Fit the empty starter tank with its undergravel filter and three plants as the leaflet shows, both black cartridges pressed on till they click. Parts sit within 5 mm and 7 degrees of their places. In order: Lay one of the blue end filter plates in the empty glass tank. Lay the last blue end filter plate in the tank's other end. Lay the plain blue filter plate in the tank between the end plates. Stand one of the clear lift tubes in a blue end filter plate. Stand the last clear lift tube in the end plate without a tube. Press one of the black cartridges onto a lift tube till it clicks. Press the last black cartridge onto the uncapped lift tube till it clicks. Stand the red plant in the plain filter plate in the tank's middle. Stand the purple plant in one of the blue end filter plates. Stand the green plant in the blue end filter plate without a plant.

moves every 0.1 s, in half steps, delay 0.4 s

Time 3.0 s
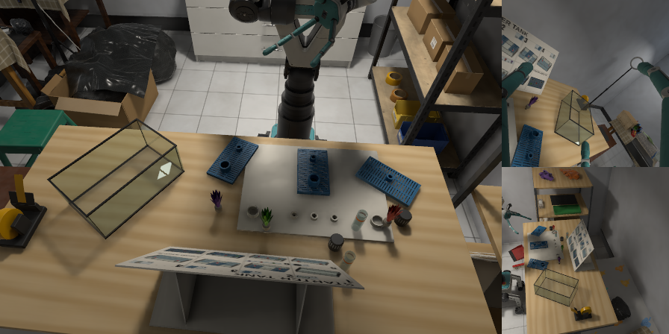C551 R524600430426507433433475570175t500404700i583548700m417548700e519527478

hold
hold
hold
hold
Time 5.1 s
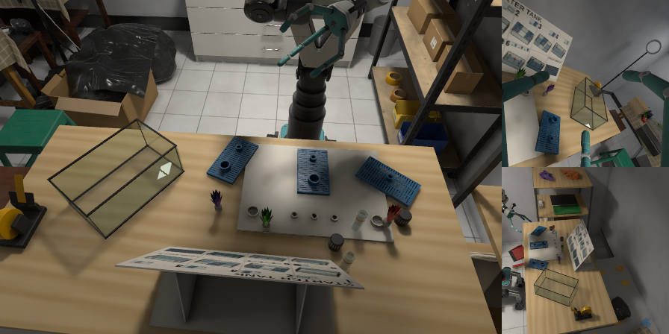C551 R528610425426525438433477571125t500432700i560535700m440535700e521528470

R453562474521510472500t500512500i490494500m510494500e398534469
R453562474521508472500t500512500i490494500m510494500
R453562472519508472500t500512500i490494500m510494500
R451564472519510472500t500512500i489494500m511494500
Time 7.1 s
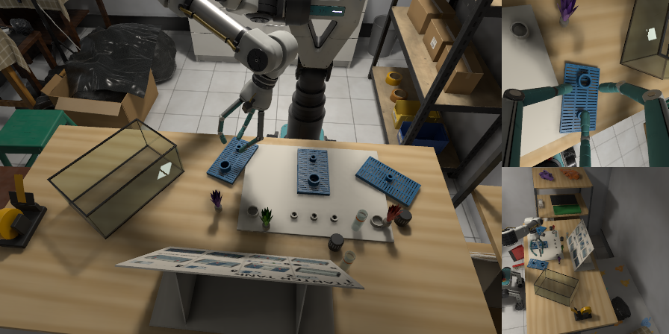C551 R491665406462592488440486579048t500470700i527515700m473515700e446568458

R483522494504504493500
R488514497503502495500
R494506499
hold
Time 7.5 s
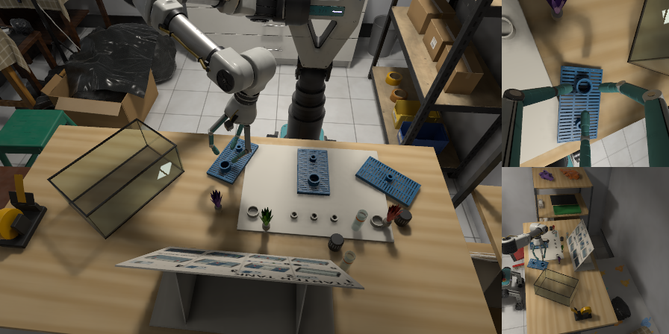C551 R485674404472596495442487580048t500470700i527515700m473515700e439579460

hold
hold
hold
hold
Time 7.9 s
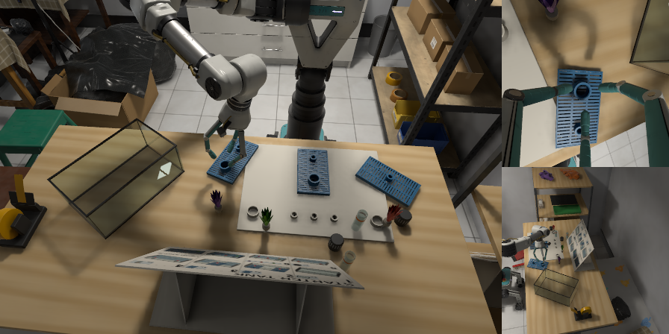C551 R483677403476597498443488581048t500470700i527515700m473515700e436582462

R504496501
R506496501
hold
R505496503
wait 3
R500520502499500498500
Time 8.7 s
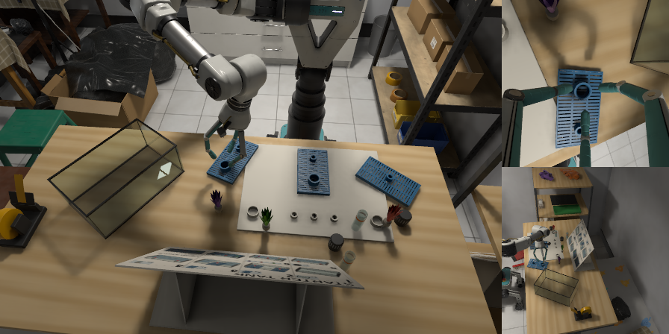C551 R483677403476597498442488581048t500470700i527515700m473515700e436582462

R495544503497502495500
R495560505e481542504
R497558503499500496500e482550500
R501538502e486544499
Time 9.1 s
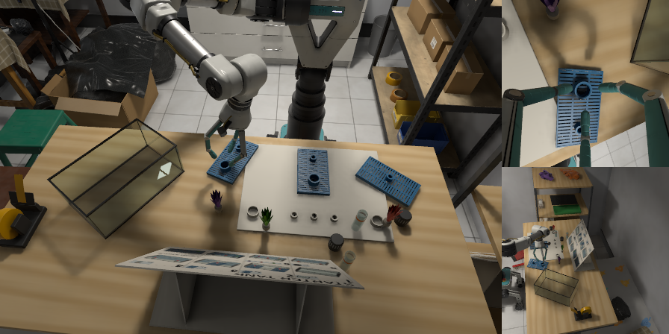C551 R483677403476597498442488581048t500470700i527515700m473515700e436582462

R502520500
hold
hold
hold
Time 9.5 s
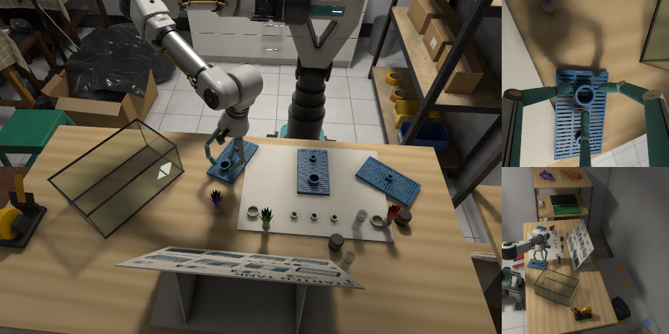C551 R482686403479598497443490581048t500470700i527515700m473515700e434587462

Rt500503500i497498500m503498500
Rt500506500i495497500m505497500
Ri495497500m505497500
Rt500506500i495497500m505497500
Rt500506500i495497500m505497500
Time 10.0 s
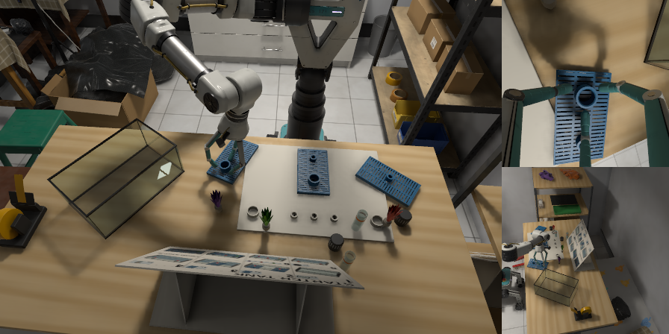C551 R482688403479598497442490581048t500470700i527515700m473515700e434590461

Rt500506500i495497500m505497500
Rt500504498i494497498m506497498
Rt500511496i484491494m515491494
Rt500518493i476486490m523486490
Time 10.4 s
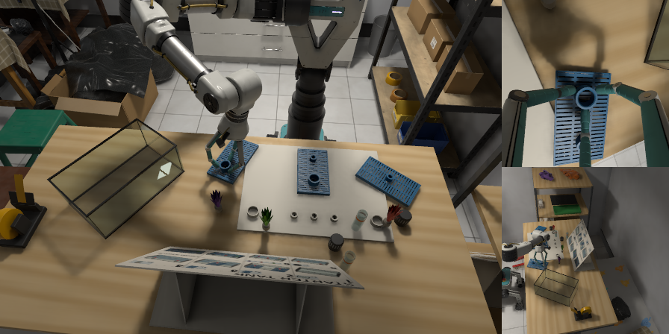C551 R482688403479598497442490581036t500476700i522512700m478512700e434590461

Rt500520494i475485490m525486490
R503494503t500519494
R501476502
R501452502i475486490m524485490
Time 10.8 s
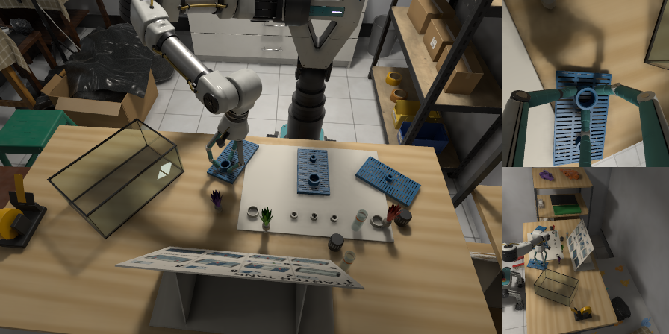C551 R482688403479598497442490581031t500479699i520511700m481511700e434590461

R500420500t500518494
R498396500500498500500
R485378492500492500500e489466536
R468374488499484498500e484468548
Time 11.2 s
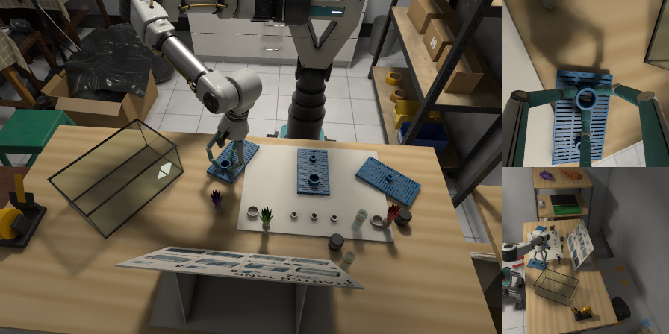C551 R482687403479598497442490581029t500480699i519511700m482511699e434590462

R442382476499472494500e476480558
R418396466498460491500
R391418455496446491500i477484490m525487490
R373438447492438490500
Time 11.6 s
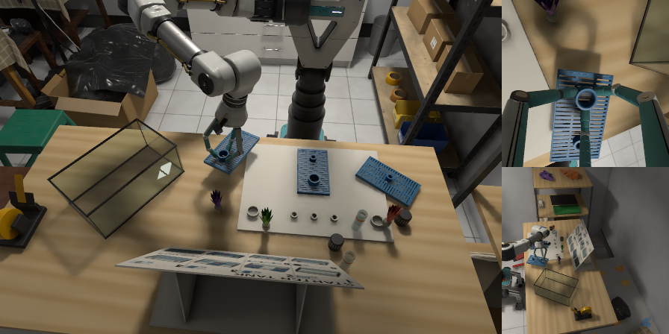C551 R481673403479598497441490580029t500480699i518511699m481510699e433585465

R359454444490432491500
R354462440488428491500
R352466438485426494500e476536541
R351468437482426496500e484528523
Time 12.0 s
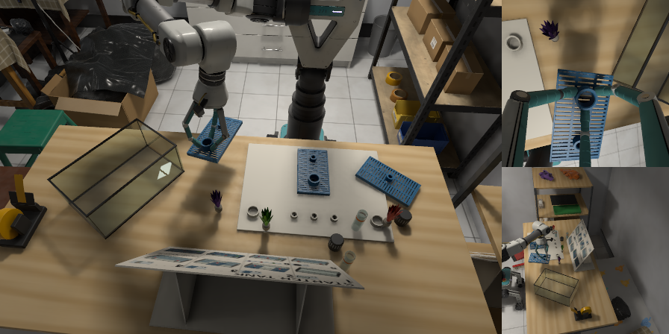C551 R470656397485598492427494568029t500480699i518511699m481510699e428584475

R351468437480426497500e491520510
R350468439479428501500
R352470438477428503500
R354470438474430504500
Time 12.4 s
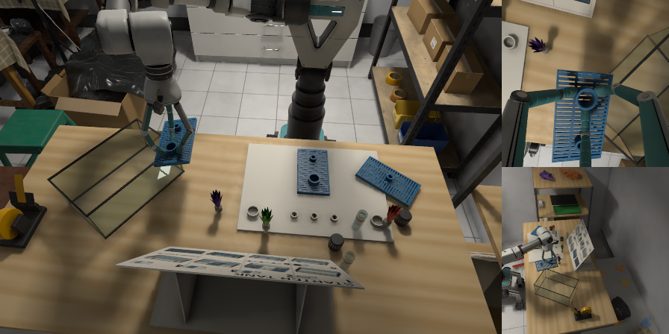C551 R448650387496598483407502536029t500480699i519511699m482511699e423590483

R365476445474434504500
R382486453476444507500
R416504465482458506500
R447518479486474505500i476486490m524486490
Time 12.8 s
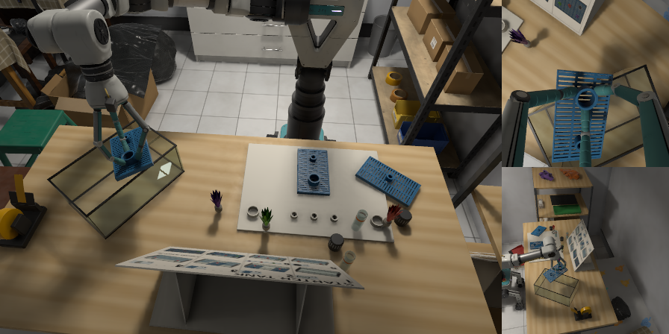C551 R424645376507596473400506496029t500480699i519511699m482511699e422593484

R476518490
hold
hold
R503498503500500502500
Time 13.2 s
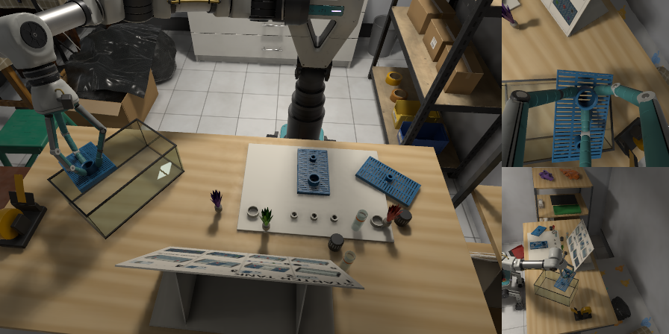C551 R405643367516592465407502464029t500480699i519511699m482511699e425595475

hold
hold
hold
hold
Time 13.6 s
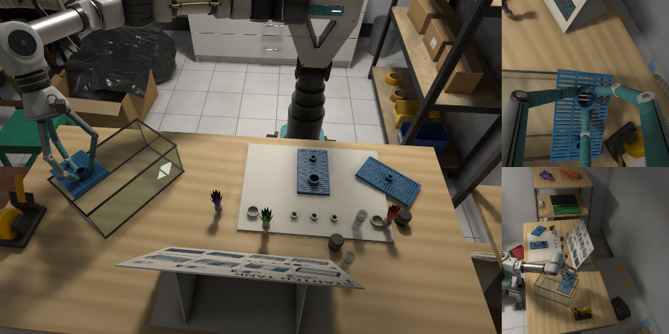C551 R402645365517591463409500459029t500480699i518511699m481510699e425597474

hold
R505496503
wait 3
R505510503499494504500
R505526503501492506500
R505548503501492506500
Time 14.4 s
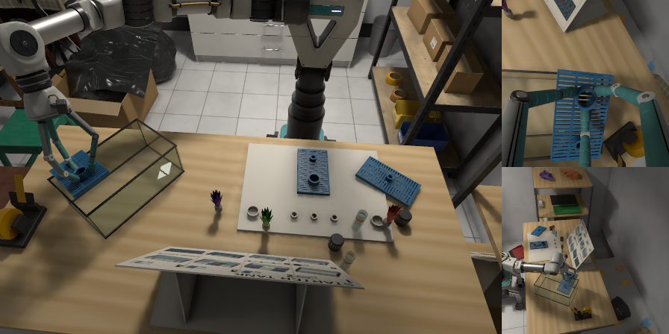C551 R402645365516591463409499459029t500480699i518511699m481510699e425597474

R505566503i477484490m526486489
R505578503501498504500
R506582501504498507500
R509582498511498515500e507512481
R514582495518500521500e515504464
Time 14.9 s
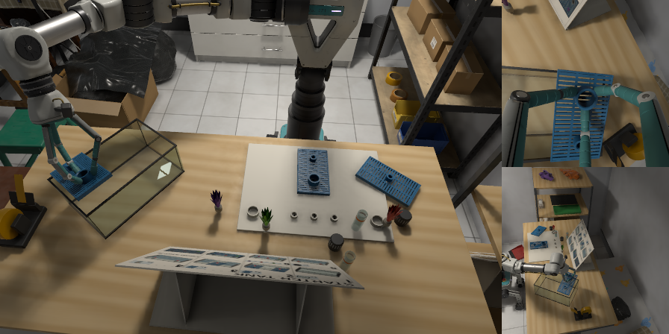C551 R402648365516592463410498456029t500480699i518511699m481510699e424598475

R516580494521500526500e519504455
R516578494521500526500
R512576495516500520500
R507570496509500513500
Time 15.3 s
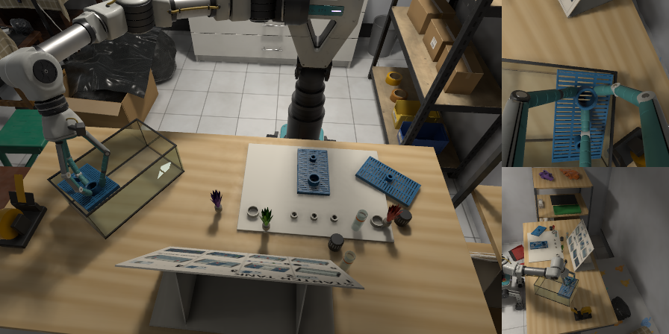C551 R402662365512593466411495454029t500480699i519510699m482511699e423602475

R503560497504500507500
R499548496t500518495i476486491m525486490
R497536495
R499526498
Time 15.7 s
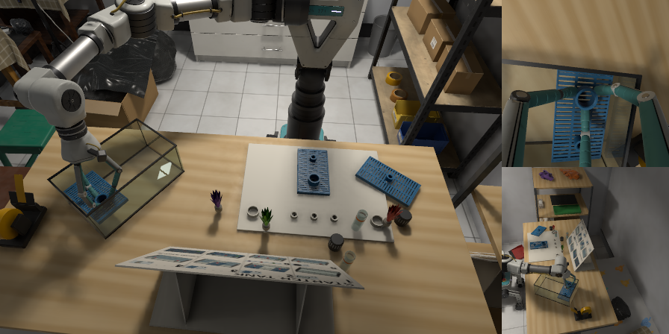C551 R403676364500597476412489453029t500480699i519510699m482511699e426603470

hold
hold
hold
hold
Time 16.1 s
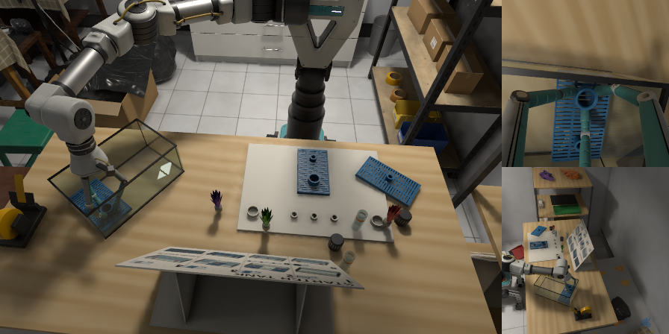C551 R403685363497598478413487453029t500480699i519511699m482510699e427606467

Rt500509498i488492496m513493496
Rt500501500i500500501m500500501
Rt500499500i501501500m499501500
Rt500499500i501501500
Rt500498499i501500499m499501499
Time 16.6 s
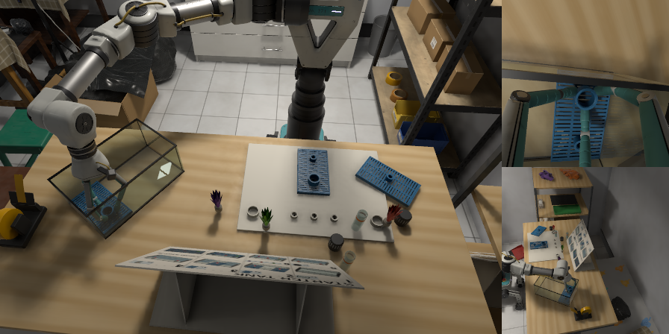C551 R402687363497597478413487453029t500480699i519511699m482510699e427607466

Rt500498500i502501500m498501500
Rt500495500i503502500m496502500
Rm497502500
Ri502501500
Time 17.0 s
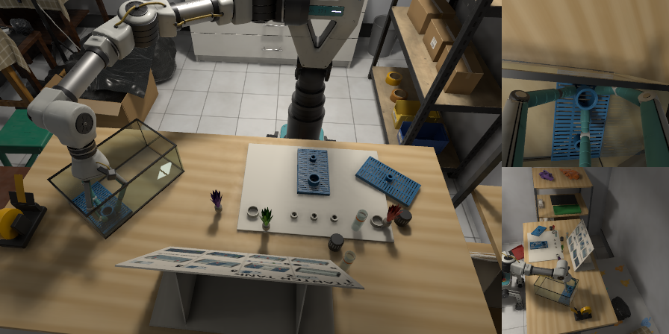C551 R402687363497597478413487453034t500478699i521512700m480512700e427607466

hold
R503488505
R504470507
R504440509
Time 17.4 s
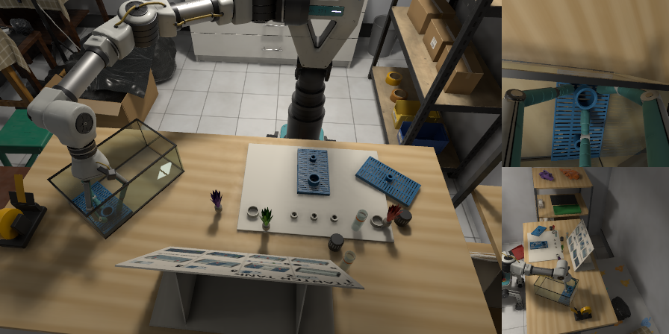C551 R402687363497597478413487453041t500473699i523514700m476514700e427607466

R505408514
R508384516
R512370519500502500500e503450515
R534374522496508501500
R566388526490514500500
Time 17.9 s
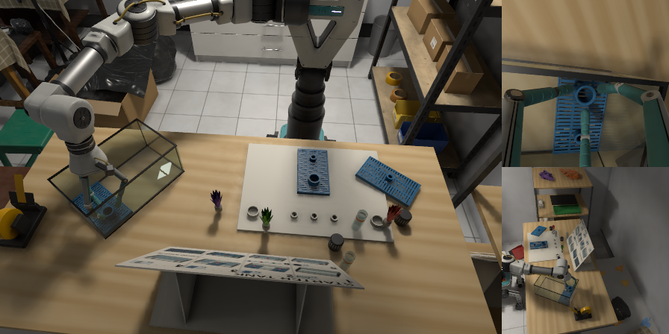C551 R403682364497597478413487453043t500472699i524514700m476514700e427605467

R604416531482524500500
R636450535476530498500
R660478536470536497500
R673498535466538494500
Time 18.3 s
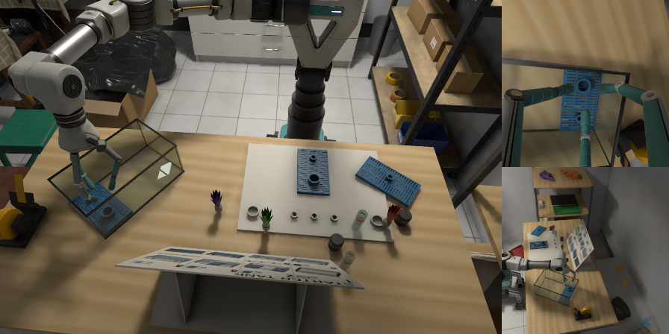C551 R405663366497597476412486455043t500472699i524514700m476514700e426598471

R677506534467538492500e484510548
R679512535468536488500e493498527
R679514533473536485500
R679514533478536480500
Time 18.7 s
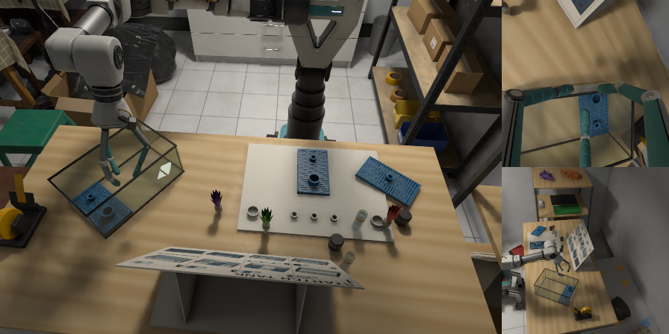C551 R422655370492594467406482470043t500472699i524514700m476514700e422595483

R677514532483534475500
R676514530490534473500
R674512529495534470500e534468426
R674510527502534467500e546462412
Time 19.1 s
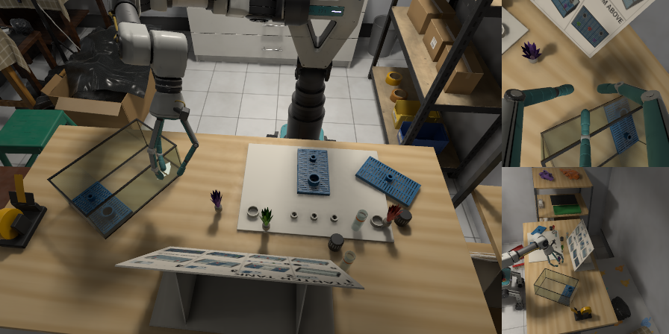C551 R449657374488587452402482493043t500472699i524514700m476514700e420595489

R672510527511534464500e553462408
R672510527518532461500e563470402
R671510525524532459500e564478404
R670510522528532459500
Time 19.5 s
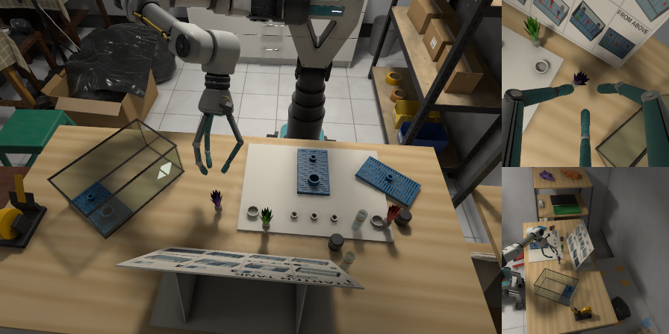C551 R481659379490585448401498515043t500472699i524514700m476514700e424591480

R668510522533532458500
R666512521536532459500
R657522521536532463500e568516415
R644536518533528467500e568526422
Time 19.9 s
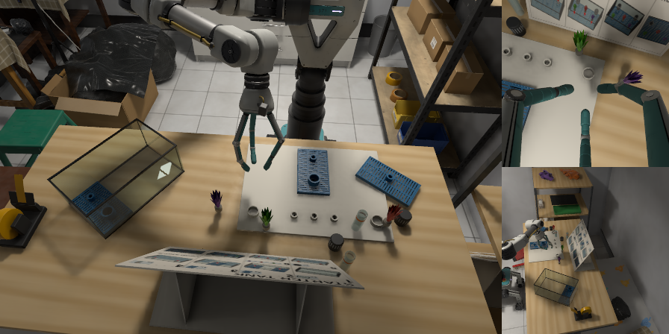C551 R505661383498589455406514531043t500472699i524514700m476514700e434584464

R614550515526522475500
R576558510516514483500
R539552507
R517532506503504495500
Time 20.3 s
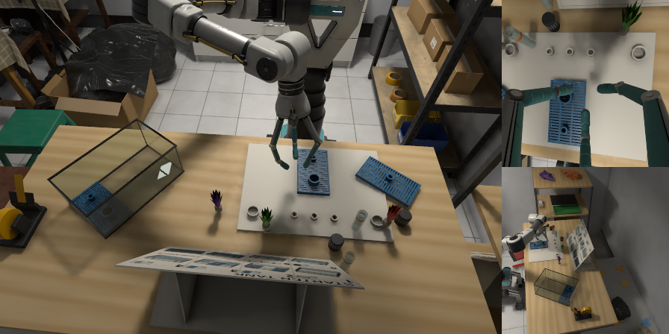C551 R532664387512595472418525551043t500472699i524514700m476514700e446584448

hold
hold
hold
hold
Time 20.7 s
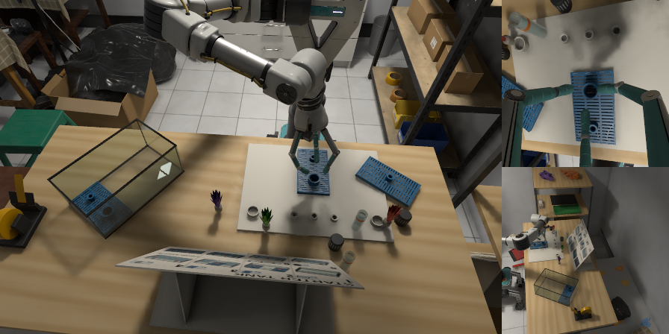C551 R547673389520596482426527562043t500472699i524514700m476514700e454589440

hold
hold
R500500500
hold
R500500500
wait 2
R502512500t500497500i502501500m498501500
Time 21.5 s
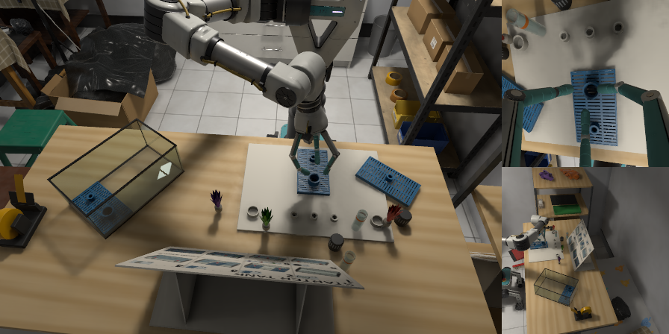C551 R548675389521596482427528563043t500472699i524514700m476514700e454590439

R502526500
R504546501
R504554501
R503552503
R501542502
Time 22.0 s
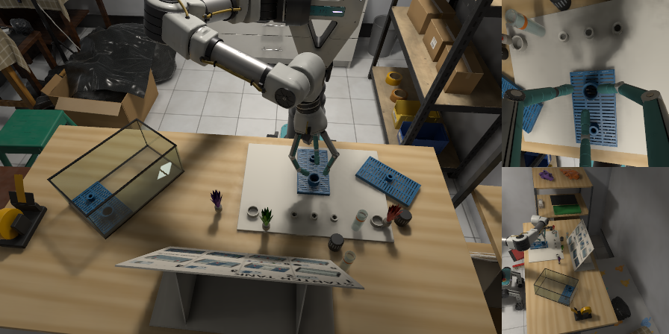C551 R548675389521596482427528563044t500472699i525514700m475514700e454590439

R501526502
hold
hold
hold
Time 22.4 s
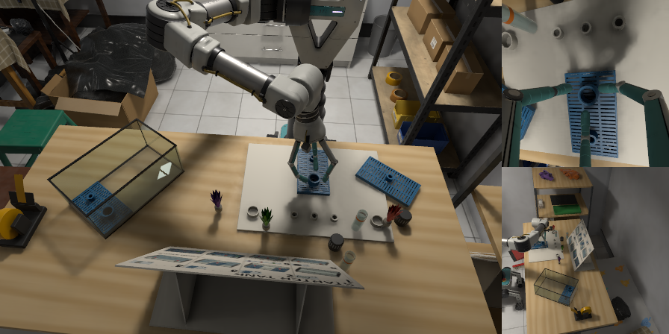C551 R548682389521596482427527563047t500469699i526515700m474515700e454594438

Rt500502500i497498500m503499500
Rt500504500i495497500m505497500
Rt500504500
Rt500504500i496498500m504497500
Rt500504500i496498500m504497500
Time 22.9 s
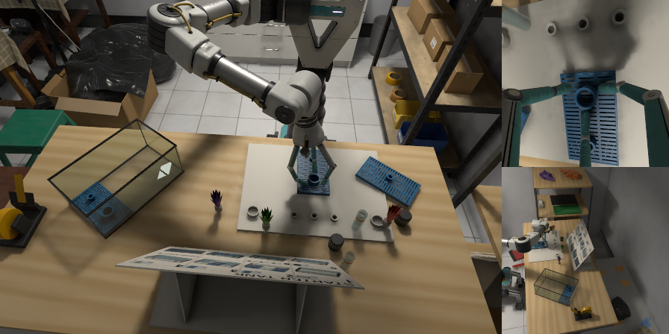C551 R548687389521596482427527563047t500469699i526515700m474515700e454596437

Rt500504500i495497500m504498500
Rt500504500i499500500m501500500
Rt500504499i494497498m507497498
Rt500511496i484491494m516491494
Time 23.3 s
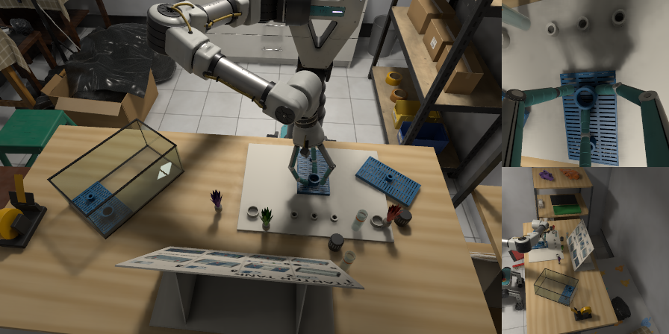C551 R548687389521596482427527563036t500474699i521512700m479512700e454596437

Rt500517494i476485490m525486490
R501494502t500518494i475485490m525486490
R500478502500498500500e494490507
R491458502498496500500e488480516
R464444506498490501500
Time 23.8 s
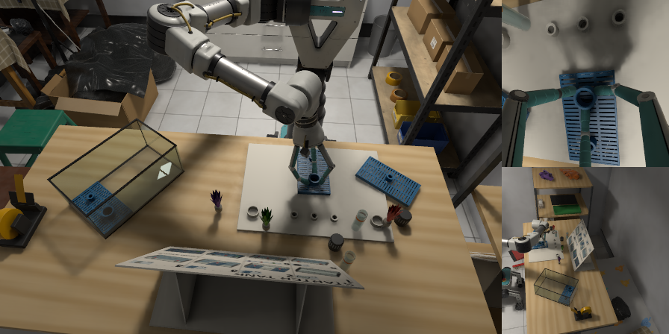C551 R548687389521596482427527563030t500478699i518511699m481510699e454596437

R430440508496482501500t500516495i475486490
R394438512496474499500
R367440513496468499500
R352438516496464499500
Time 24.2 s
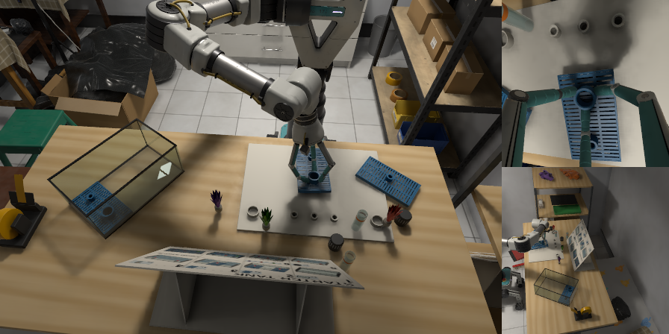C551 R547683389521596482426528562029t500479698i518510699m482511699e454594438

R346438516494462499500e408520620
R346438516494462499500
R346438516494462499500
R346438516494462501500
